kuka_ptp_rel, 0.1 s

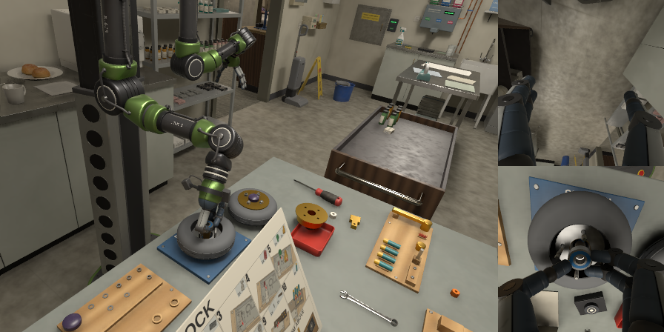R joints 13 -10 100 -40 -85 -96, 384 -361 70, 1 0 -100, 9 100 0, 19, tips 0 -21 129, 12 20 130, -12 11 131. L joints 63 -8 118 -43 -111 -86, 166 550 194, 4 13 -99, -98 17 -1, 126, tips 0 75 145, 12 -74 147, -12 -74 147. Torso joints 845. Base. Camera 566 -984 648, -14 85 -50, 97 23 12

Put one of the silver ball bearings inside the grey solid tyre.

R: PTP_REL {A1 0.01, A2 0.05, A3 -0.09, A4 0.00, A5 0.03, A6 0.02}
R: GRIP(4.2)
